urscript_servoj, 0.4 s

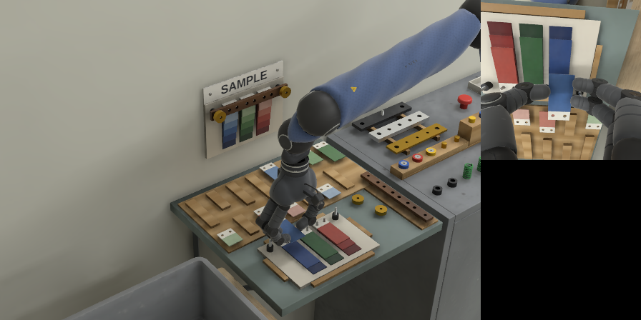R joints 134 18 -110 113 -69 35 101, 627 27 56, 1 0 -100, 12 99 0, 32, tips 0 -28 159, 15 26 160, -15 26 160. Torso joints 430. Base. Camera -318 1038 1225, 61 -55 -57, -67 -74 0
servoj([2.3305, 0.3220, -1.9151, 1.9725, -1.2067, 0.6115, 1.7555])
rq_move(202)
set_thumb([0.000, -0.028, 0.159])
set_index([0.015, 0.026, 0.160])
set_middle([-0.015, 0.026, 0.160])
set_torso([0.430])
set_base([0.000, 0.000, 0.0000])

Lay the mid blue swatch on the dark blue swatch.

servoj([2.3306, 0.3384, -1.8797, 2.0340, -1.2049, 0.6184, 1.8151])
rq_move(227)
set_thumb([0.000, -0.026, 0.157])
set_index([0.015, 0.025, 0.160])
set_middle([-0.015, 0.024, 0.159])
set_base([0.000, 0.000, -0.0001])
